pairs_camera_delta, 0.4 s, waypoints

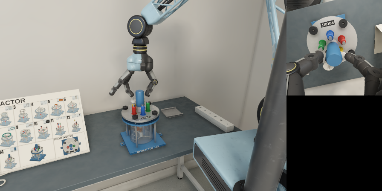R -17 -15 794, -2 93 37, -100 2 -10, 49, tips 0 -37 176, 30 122 159, 0 35 178, -30 118 163. Base. Camera 535, -4 -93 -37

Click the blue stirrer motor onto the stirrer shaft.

position x=+0 y=-6 z=-2 grip=+4 thumb thumb_x=+0 thumb_y=-4 thumb_z=+0 index index_x=+0 index_y=+2 index_z=-2 middle middle_x=+0 middle_y=+4 middle_z=+0 ring ring_x=+0 ring_y=+7 ring_z=-7 | base forward=+0 left=+0 turn_left=+0.0
